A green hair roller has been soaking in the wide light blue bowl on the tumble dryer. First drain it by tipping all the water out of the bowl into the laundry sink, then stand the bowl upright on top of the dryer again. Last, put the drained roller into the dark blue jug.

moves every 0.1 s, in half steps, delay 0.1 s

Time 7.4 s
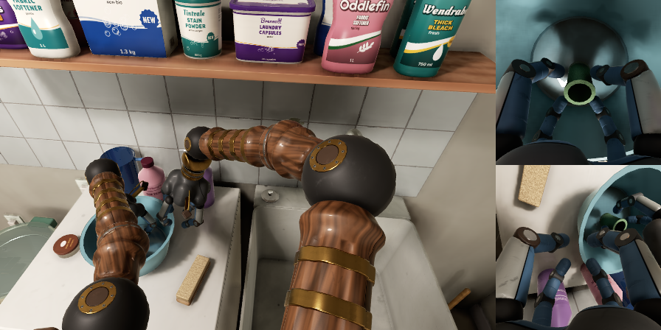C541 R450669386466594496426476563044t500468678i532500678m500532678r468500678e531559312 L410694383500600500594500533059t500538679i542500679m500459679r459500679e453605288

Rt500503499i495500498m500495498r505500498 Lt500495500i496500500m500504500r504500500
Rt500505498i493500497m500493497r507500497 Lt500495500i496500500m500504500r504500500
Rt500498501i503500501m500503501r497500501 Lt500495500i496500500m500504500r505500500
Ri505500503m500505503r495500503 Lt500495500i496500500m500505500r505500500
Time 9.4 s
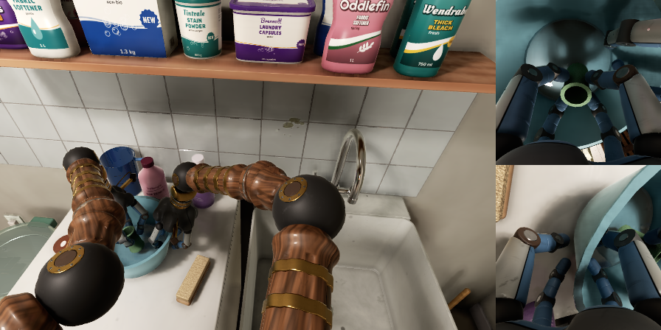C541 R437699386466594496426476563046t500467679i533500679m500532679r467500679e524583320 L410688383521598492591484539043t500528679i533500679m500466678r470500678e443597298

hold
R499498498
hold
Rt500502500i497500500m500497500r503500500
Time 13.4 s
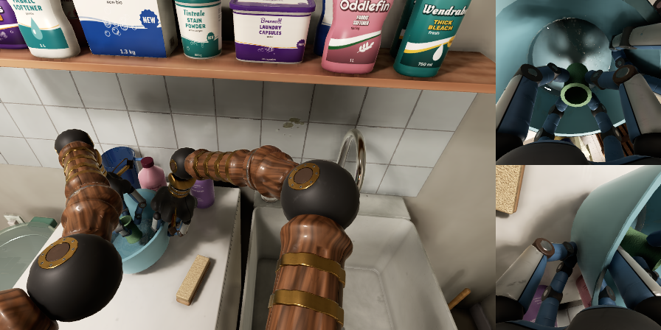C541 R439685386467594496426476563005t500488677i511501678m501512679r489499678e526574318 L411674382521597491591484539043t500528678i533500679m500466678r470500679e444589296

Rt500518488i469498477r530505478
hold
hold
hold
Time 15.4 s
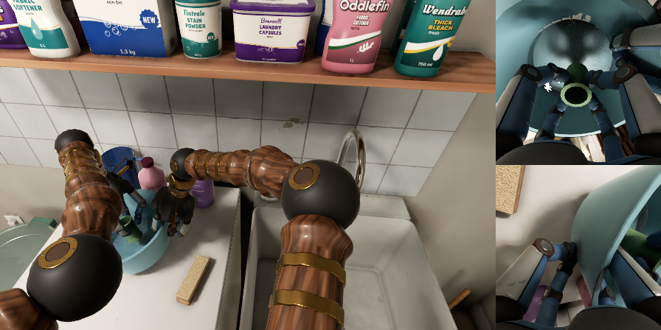C541 R439685386467594496426476563005t500488677i511501678m501512679r489499678e526574318 L411674382521597491591484539043t500528678i533500679m500466678r470500679e444589296

Rt501517490i469496477r529510479
Rt501517490
Rt501517490m494468476
Rt501516489
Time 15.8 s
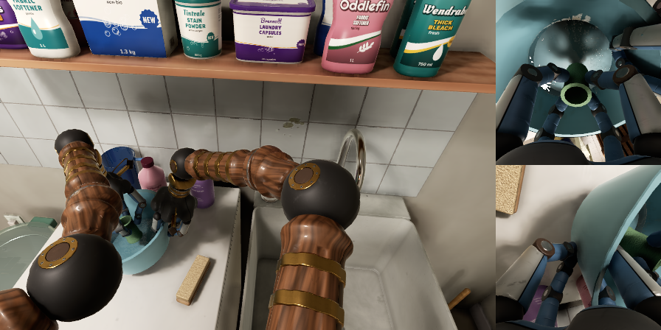C541 R439685386467594496426476563004t500488677i511501678m501512679r489499678e526574318 L411674382521597491591484539043t500528678i533500679m500466678r470500679e444589296

Rt501516489r529510478
Rt501516490r529511479
Rt501516490
Rt501516490
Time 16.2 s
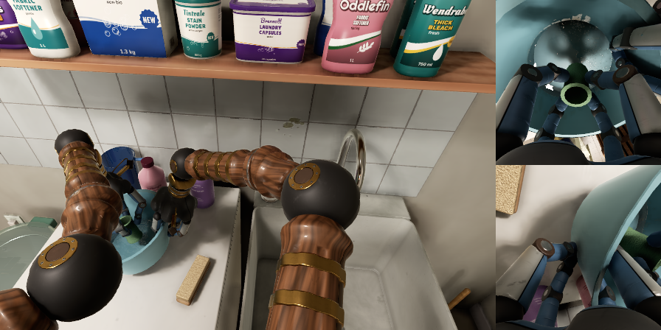C541 R439685386467594496426477563005t500488677i511501678m501512679r489499678e526574318 L411674382521597491591484539043t500528678i533500679m500466678r470500679e444589296

Rt501516490
Rt502516490
Rt502516490r529512478 Lt499491496i490500496m501515494
R501488496t502516490i468495476 L501490494
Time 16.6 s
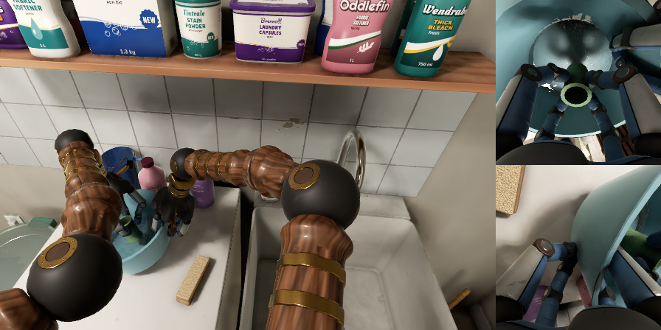C541 R439685386467594496426476563005t500488677i511501678m501512679r489499678e526574318 L411674382521597491591484539043t500528678i533500679m500466678r470500679e444589296

R508474494t502515490m493467475 L508476494e498486500
R523460489t502515490 L523462489500500498500
R543448484t502515490 L543450484499498496500
R563448478499498504500t502515490r529513478e551476478 L563450478499498496500
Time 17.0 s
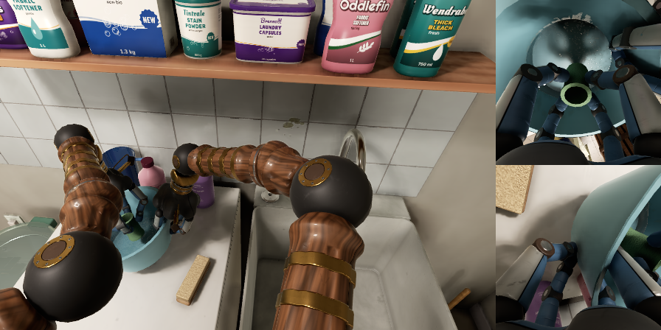C541 R443679384467594497426476563005t500488677i511501678m501512679r489499678e529570316 L415668381523597491590482539043t500528679i533500679m500466678r470500679e446586294

R582456475t502515491 L580460475497498495500
R594470472499498504500t502515491 L594472472496498493500e528482470
R600484471t502515491e588520462 L598486469496498491500e528484470
R600492471t502515491e586528461 L598494469496500491500e528492470
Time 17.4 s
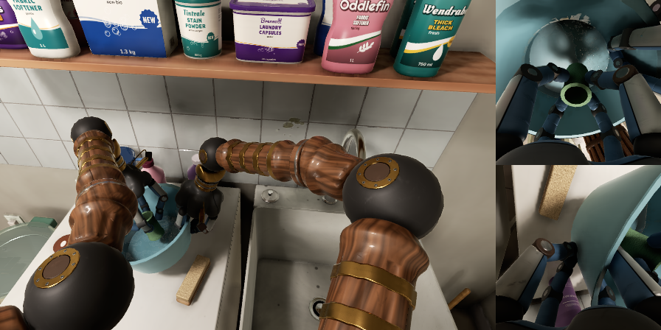C541 R462671379467594496426476562005t500488677i511501678m501512679r489499678e544563308 L435660375527596490589479541043t500528679i533500679m500466678r470500679e454580287

R600496471498498501500t502515491r529514478e576518461 L598498471498500491500e524496471
R598496471498496501500t502515491e566512459 L598498471498498491500e526498471
R598496469t502515491i468494476e564512456 L596498468496498491500e521498472
R598496469499498504500t502515491m492467475e563512452 L597498466496498491500e521500472
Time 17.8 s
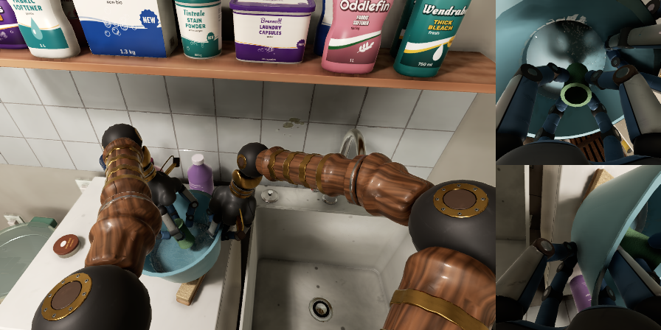C541 R485671372467594496424476561005t500488677i511501678m501512679r489499678e561563297 L457660369533594488587475543043t500528679i533500679m500466678r470500679e461578278

R600496469t502515491 L598498469498498491500e521502472
R600496471500498502500t502515491 L598498469498498491500e518500476
R600492471498498500500t502514491 L598496469496498491500e516502477
R598490471t502514491r529515478 L596496470497498489500e513502481
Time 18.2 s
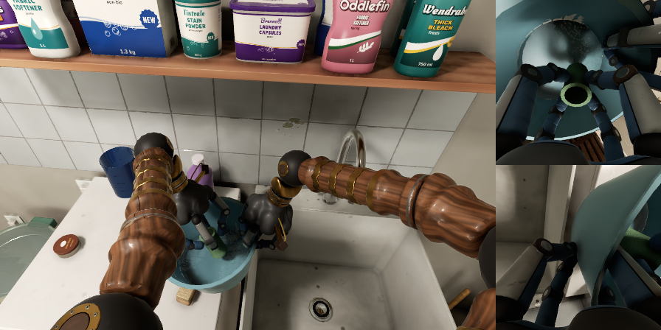C541 R508671366467594496424476560005t500488677i511501678m501512679r489499678e574563285 L480660361539591486585471545043t500528679i533500679m500466678r470500679e467576270

R598488471499498498500t502514491 L594496472497498489500e511502482
R598486471497498495500t502514491m492466474 L594494470497496489500e510500484
R598482471497498495500t502514491 L594492470497496487500e510502484
R598480471498498493500t502514491i468494475e533514459 L592490469497498487500e507504487
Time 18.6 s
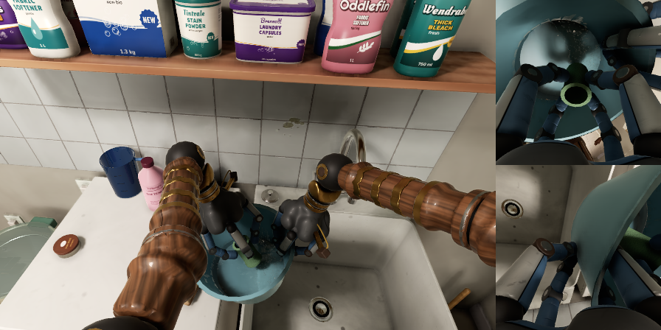C541 R530669359471595494422480559005t500488677i511501678m501512679r489499678e582560274 L503659355546587484581466548043t500528679i533500679m500466678r470500679e470576264

R598478471496498491500t502514491e535524459 L590492469497498487500e506504491
R597476473496500491500t502514491e525512465 L590490471495496486500e506504493
R595472474497500489500t502514491m491466474e513490472 L589490473496496484500e503506497
R594468472496498484500t503514491e513496474 L587490472496496484500e503508497
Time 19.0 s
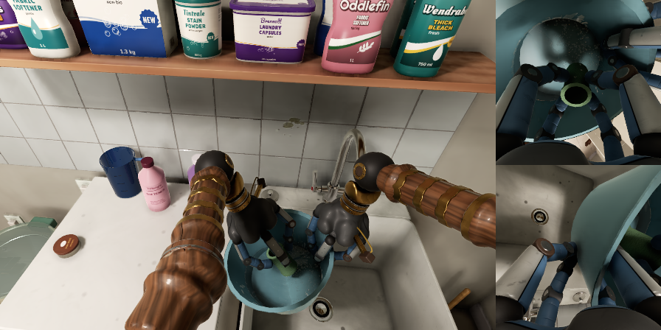C541 R553665353479597492420487559005t500488677i511501678m501512679r489499678e589560263 L524658348554582482577461551043t500528679i533500679m500466678r470500679e473575260

R591464473494498482500t503514492e514506475 L586488470496496484500e502508499
R592464471494498482500t503514492e514508475 L586488470494496482500
R593462473494498482500t503514492e514510477 L588488470495496480500
R593462473495498480500t503514491e515516479 L587490472495494480500
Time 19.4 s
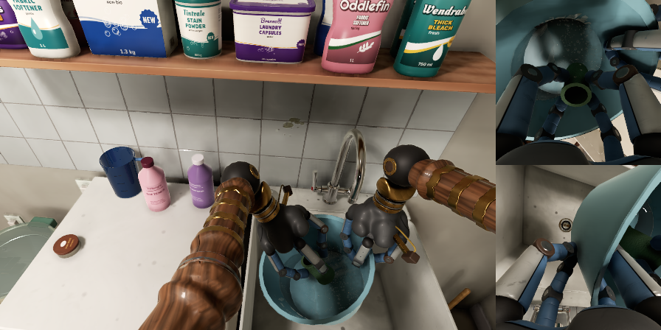C541 R575658346493599489418501558004t500488677i511501678m501512679r489499678e592557255 L544655342564574480570454555043t500528679i533500679m500466678r470500679e474576258

R591464473495498478500t503514491e513512481 L587494472495494480500
R587464472494498474500t503514491e508506485 L585498472493494480500
R581464473493498469500t503513492e506510491 L581504471493494478500
R561468478494498468500t503513492e506516499 L563510477493494478500
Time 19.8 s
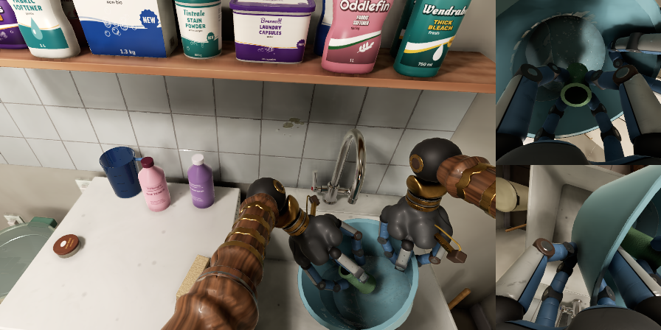C541 R596651340513598485420519556004t500488677i511501678m501512679r489500678e594557249 L565654335575563478561448560043t500528679i533500679m500466678r470500679e474578257

R530474487493500469500t503513492e499510512 L535514484495494480500t499491496i491499496m501515493
R501482496495500472500t503513492m491466473 L508516494496496483500
R483486502496500476500t503513492 L490518498495496486500
R474488504495500480500t503513492 L484516500497496489500
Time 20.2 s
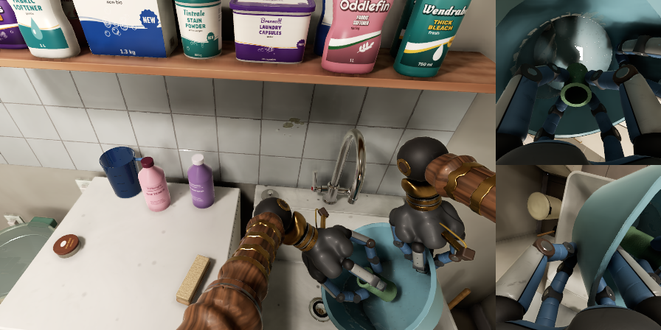C541 R603646338537591481427541555004t500488677i511501678m501512679r489499678e593556251 L572658333584550478551444565043t500528679i533500679m500466678r470500679e475583258

R473492502496500483500t503513492 L484516498498498491500e498528508
R471494501496500483500t503513492 L484516498498498491500e500534510
R471494501497500481500t503513492 L484518498496498491500e498536510
R468494503496500483500t503512492 L482518500496498491500e495530513
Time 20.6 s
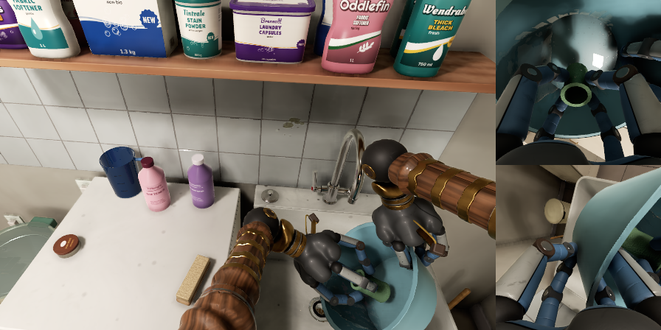C541 R598645339549584478434552554004t500488677i511501678m501512679r489499678e590553256 L570661333587545479546442567043t500528679i533500679m500466678r470500679e475586258

R468496503496500483500t503512492i468493475 L480516499498498491500e495524513
R467494502494500482500t503512492 L482516500498498491500e494526515
R465494502494500482500t503512493 L482516500496498491500e495534511
R464494504497500481500t503512493 L482514500496498491500e495532511
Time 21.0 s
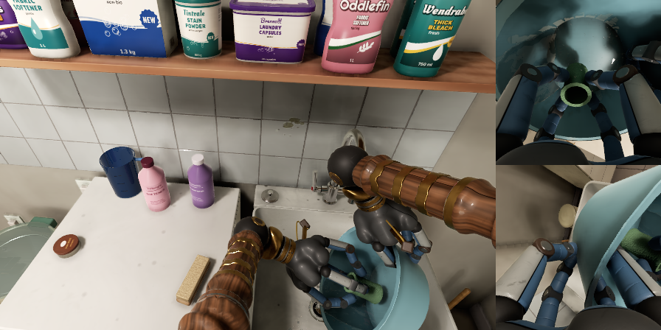C541 R592645340561575476443563552004t500488677i511501678m500512678r489499678e584552265 L566666334590538479541441569043t500528679i533500679m500466678r470500679e475590258

R464494504497500481500t503512493e485510527 L480512499496498491500e496532509
R462488503496500483500t503512493e467504550 L480508499496498491500e495528511
R460486503495502480500t503512493 L480506499496498491500
R449482506496500476500t503512493 L475502502497498489500
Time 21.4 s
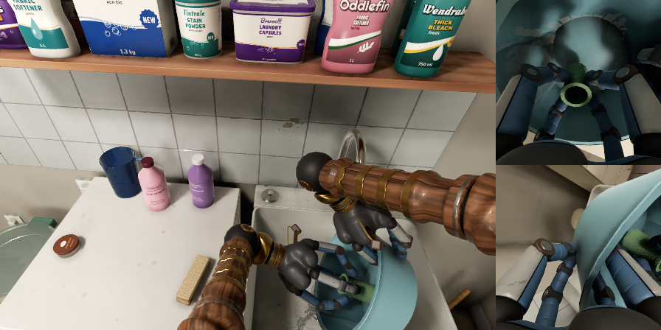C541 R585643341572564474453573550003t500488677i511501678m500512678r489499678e578552274 L563668334593531480536441572043t500528679i533500679m500466678r470500679e475595259

R438480507495500472500t503512493e435504571 L468500503495496486500
R434476508493500469500t503512493e424500574 L467494502496496484500e494524509
R436474507493500469500t503512493e428508567 L468492503495498486500e495528505
R448480504496500474500t503512492e433506556 L475494500497498489500e494524509
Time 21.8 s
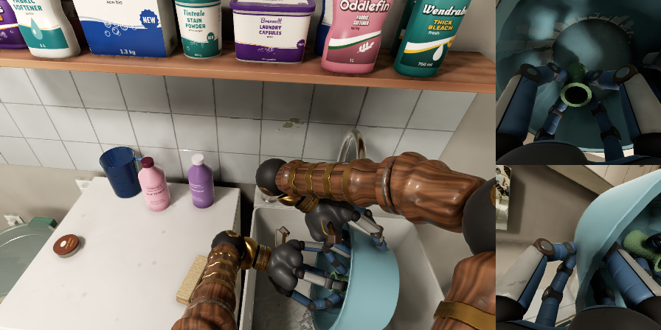C541 R573638344585545472471584546003t500488677i510501678m500511678r489499678e565551288 L556668336596521481528440575043t500528679i533500679m500466678r470500679e474597260

R462486503496502483500t503512492e440498543 L482492500498498491500
R475490500499502489500t503512492e455496530 L488496497497500495500
R488494497499500496500t503512493 L495498497499500498500
Rt503512493 L497498497
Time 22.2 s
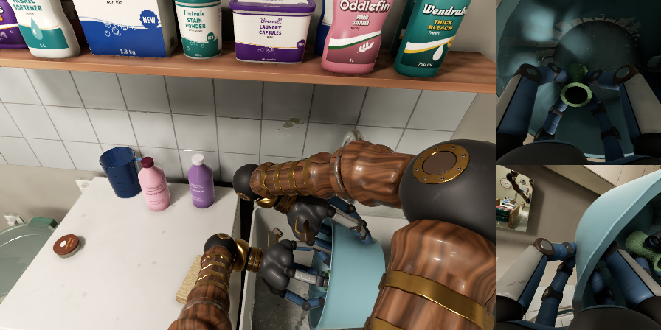C541 R566636345590534471482588545003t500488677i510501678m500511678r489499678e552549297 L553667336597516482524440577043t500528679i533500679m500466678r470500679e474599260

Rt503512493
Rt503512493
Rt503513493
Rt503513493
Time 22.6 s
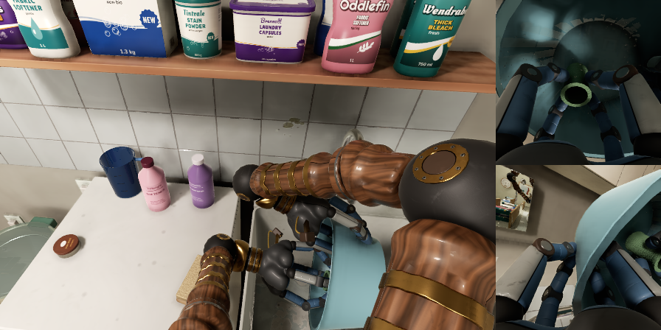C541 R566636344589534471481588545003t500488677i510501678m500511678r489499678e552549297 L553667336597516482524440577043t500528679i533500679m500466678r470500679e474599260

R494498499t503512493 L496496499
Rt503512492i468493475
Rt503512492
R499496498t503512492
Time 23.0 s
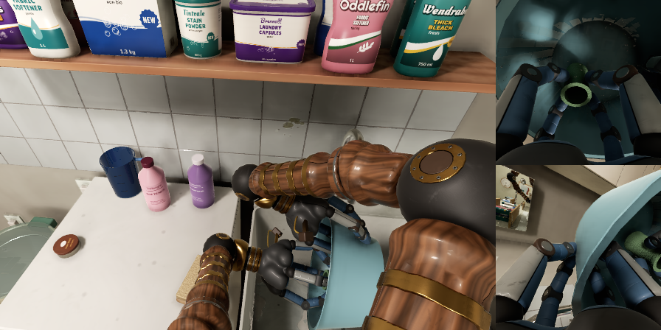C541 R565636345589534471481588544003t500488677i510501678m500511678r489499678e552549298 L553667336597516482524440577043t500528679i533500679m500466678r470500679e474599261

Rt503512493
Rt503512493
Rt503512493i468492475 L497498497
Rt503512493
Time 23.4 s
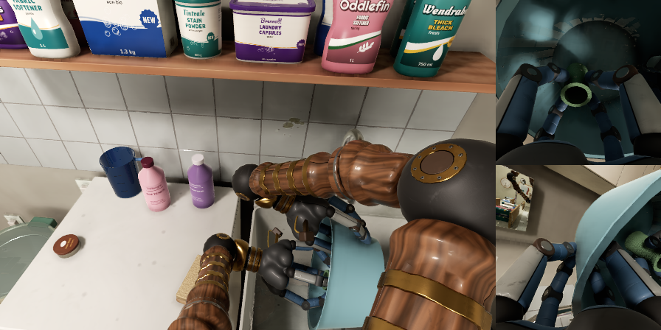C541 R566636345589534471481588545003t500488677i510501678m500511678r489499678e552549297 L553667336597516482524440576043t500528679i533500679m500466678r470500679e474599261

Rt503512492m493467474
Rt503513492
Rt503513492 Lt499491496i491498497m500515494r509500496
Rt503512493
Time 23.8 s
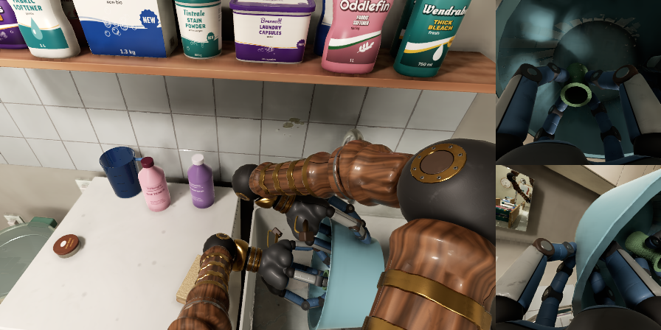C541 R566636345589534471481588545003t500488677i510501678m500511678r489499678e552549297 L553667336597516482524440577043t500528679i533500679m500466678r470500679e474599261

Rt503512493
Rt503512493
Rt503512492
Rt503512492
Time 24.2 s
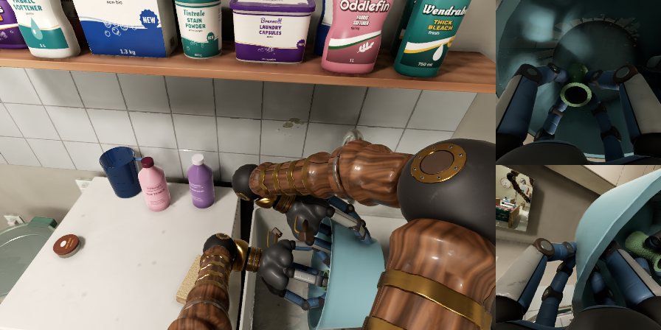C541 R566636345589534471481588545003t500488677i510501678m500511678r489499678e552549297 L553667336597516482524440577043t500528679i533499679m500466678r470500679e474599261

Rt503512492
Rt503512493
Rt503512493
R499498498t503512493 L499498498
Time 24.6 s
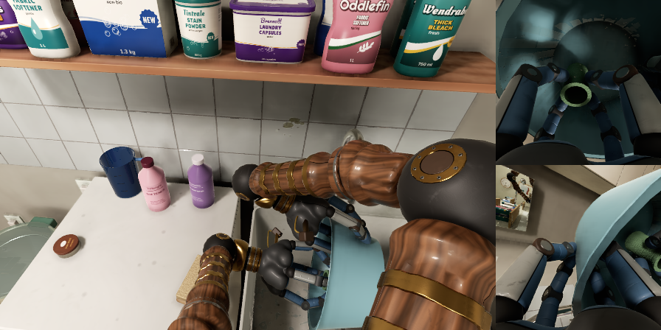C541 R566636345589534471481588545003t500488677i510500678m500511678r489499678e552549297 L553667336597516482524440577043t500528679i533499679m500466678r470500679e474599261

R509500496501500504500t503512493 L503498497501500502500
R524504494503500513500t503512493 L509500496503502505500
R542508488503500521500t503512493 L520500493504502509500
R553514486503500528500t503512493e551488453 L525502492505502512500
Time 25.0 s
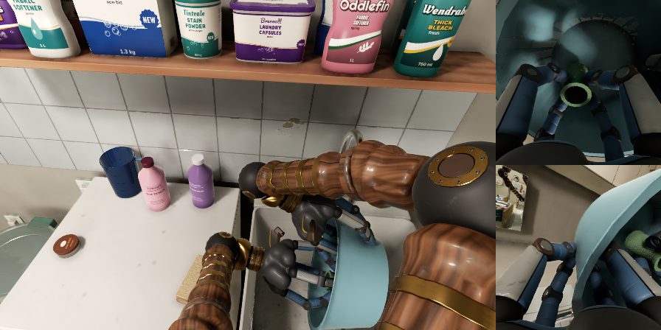C541 R571638344586542471473585546003t500488677i510500678m500511678r489499678e558548292 L555668336596520481527440575043t500528679i533499679m500466678r470500679e474599260

R561518486506500532500t503512493r530515477e566498442 L529500491505504514500
R565520487508500535500t503512493e587520431 L529500493506504516500
R565516485505500536500t503512493m494467474e587522425 L531492493506504516500
R563510487505500536500t503512493e574518424 L531484493506504516500
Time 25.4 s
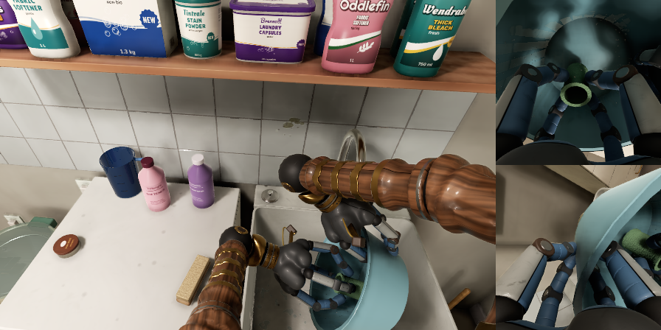C541 R583643342574562473456575549003t500488677i510500678m500511678r489499678e570548281 L562668335593530480535440572043t500528679i533499679m500466678r470500679e475599258

R559504488507500537500t503512493e575532422 L527472492506502516500
R555500487507500537500t503512493e571540423 L525464492506502516500
R551498486507500537500t503512493e557534429 L527460492506504516500
R546498491507500537500t503512493e544528439 L524462494506504516500
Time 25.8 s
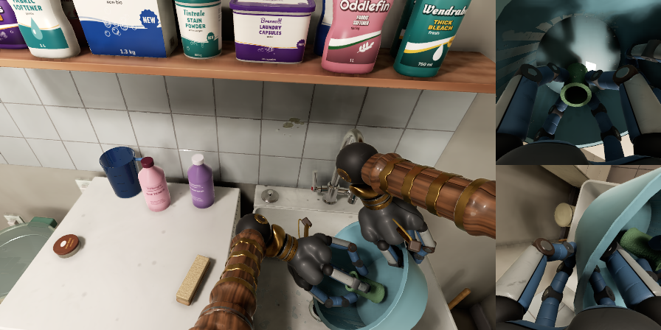C541 R597645339550583478435554554003t500488677i510500678m500511678r489499678e589554259 L569662333587544479546442568043t500528679i533499679m500466678r470500679e477594255

R539502493505500538500t503512493i468492475e535530449 L520464495506504516500
R528508495505498538500t503512493 L513466497506504516500
R498514500507500537500t503512493 L486472505508504516500
R465518508508502535500t503512493 L456476512510504519500
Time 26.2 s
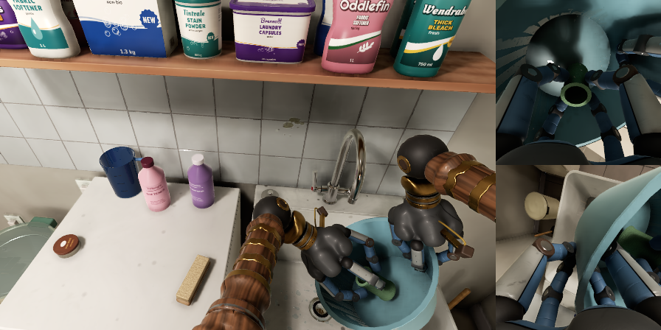C541 R603647338528594481424533555003t500488677i510500678m500511678r489499678e594558250 L572656333581554478554445563043t500528679i533499679m500466678r470500679e477591254

R434524517506502534500t503512493e513552507 L427482519509504521500
R412528524506502532500t503512493e506548518 L407486525507506522500t499491496i490500496r509499496
R401530525505502528500t503512493e503548523 L399486527507506520500
R400530523504502524500t503512493e502552527 L397484526506506518500
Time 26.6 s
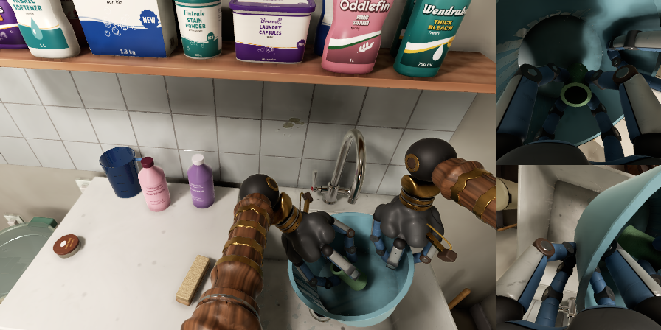C541 R584655344501599487419508558003t500488677i510500678m500511678r489499678e598570250 L552653340570569481565450557043t500528679i533500679m500466678r470500678e477586253

R402530523504502524500t503512493e500552527 L399476525506506518500
R402530523504500524500t503512493e497552530 L401470525506506518500
R402528523503500521500t503512493e492546533 L402462523506506518500
R402526523503502519500t503512493e489544534 L401458525506504518500
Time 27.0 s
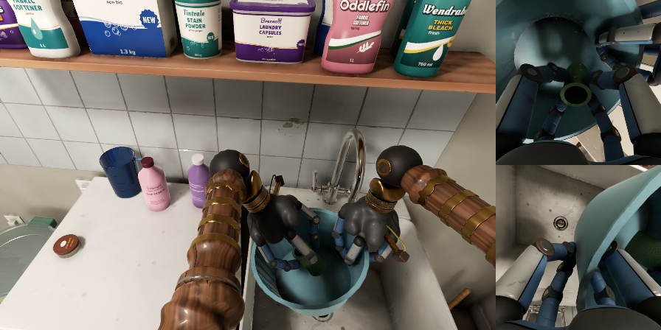C541 R565661350486598490419495558004t500488677i510500678m500511678r489499678e597577255 L533648345561577482572456553043t500528679i533500679m500466678r470500678e476582254

R400524523504502517500t503512493e487546536 L403460526506504516500
R398520522504502517500t503512493e485544537 L405460524511502515500e491488518
R397518524502502515500t503512493e482538541 L406464522515500516500e497488505
R397514524503502511500t503512493e476534546 L406464520519498515500e501490494
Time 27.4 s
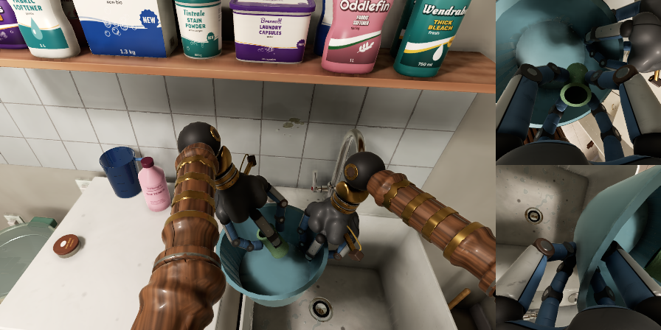C541 R542667356474596492421484559004t500488677i511500678m500511678r489499678e595585262 L512640352551585487578461549043t500528679i533500679m500466678r470500678e475579256

R397512524504502509500t503512493e475532550 L405472520523496514500e505500487
R397508524502502509500t503512493e469526550 L402476521527496515500
R397506524502502509500t503512493e464522555 L402480521528494513500
R397504526502502507500t503512493e462518553 L402484523528494513500
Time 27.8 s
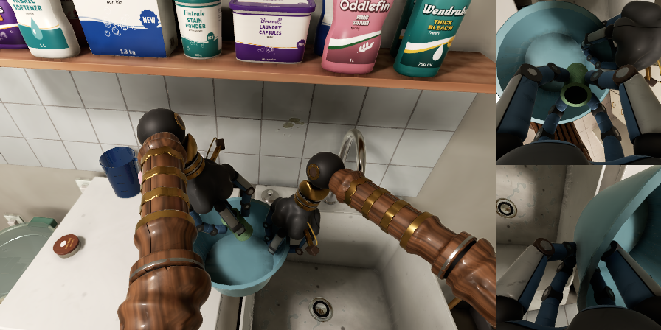C541 R519670363468595494423478560004t500488677i511500678m500511678r489499678e589590273 L491634358542590506580460544043t500528679i533500679m500466678r470500678e477577251

R404502524t503512493e460516552 L399488527526494511500
R410498521t503512493e459512550 L400490531524494510500
R417498519501502502500t503512493e460508546 L400492537522494510500
R421496518t503512493e458508545 L405492544519496507500
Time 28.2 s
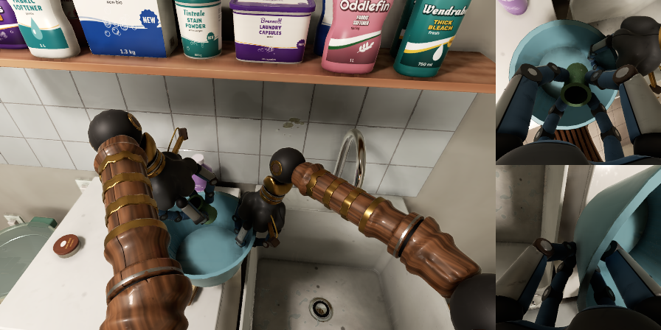C541 R498671369467594495424477560004t500488677i511500678m500511678r489499678e580592285 L469632366535590525581457540043t500528679i533500679m500466678r470500678e478580250

R426496517t503512493e456508545 L407492551515498506500
R426496517500502502500t503512493e457508541 L408496556511498507500
R428496517t503512493e455508540 L411496560509496506500
R428496515t503512493e453508540 L414496563509496504500t499491496i491498497r509500497
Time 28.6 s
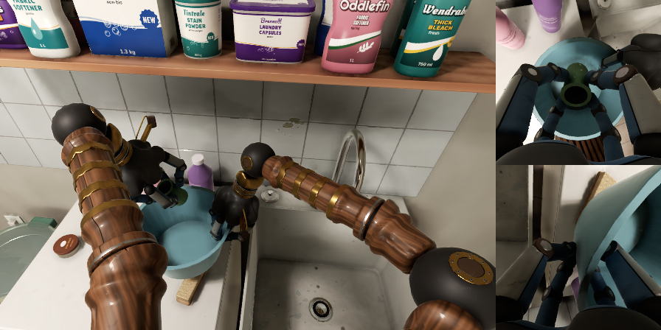C541 R480671374466594495425477562004t500488677i511500678m500511678r489499678e568592297 L446630381530588536582457537043t500528679i533500679m500466678r470500678e472583264

R431496514t503512493e454508536 L418496564509498504500
R430496516502502500500t503512493e452506536 L418498564509498504500
R430498516t503512493e450508535 L420500567511498505500
R433500514t503512493e451510533 L421502571511498505500
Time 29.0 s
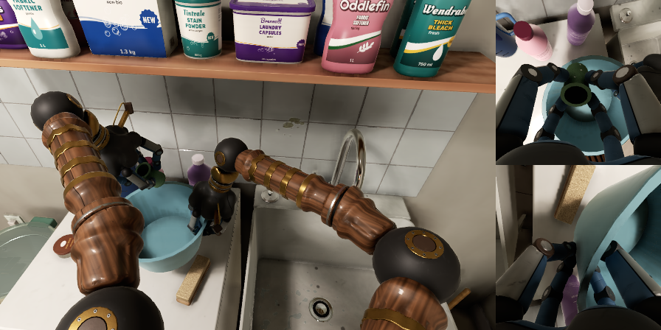C541 R464671378467594495425477562004t500488677i511500678m500511678r489499678e558592305 L428630398526587542583458535043t500528679i533499679m500466678r470500679e462584278

R433504514t504512493e447510532 L425506572509498504500
R433506514501502502500t504512493e447510530 L425508572510498502500
R435514513t504512493 L425510572510498502500
R439522512t504512493 L427512573509498504500
